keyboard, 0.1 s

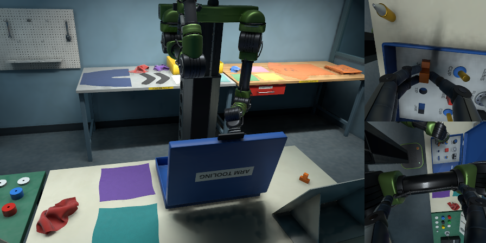R 6 197 1314, 0 100 0, 21 0 -98, 126, tips 0 -75 146, 12 74 147, -12 74 147. L 286 803 1205, -2 100 7, 22 7 -97, 13, tips 0 14 145, 12 -16 146, -12 -16 146. Base. Camera 864, 1 44 90, 100 -3 0

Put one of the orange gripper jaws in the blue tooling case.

L> f3 x13
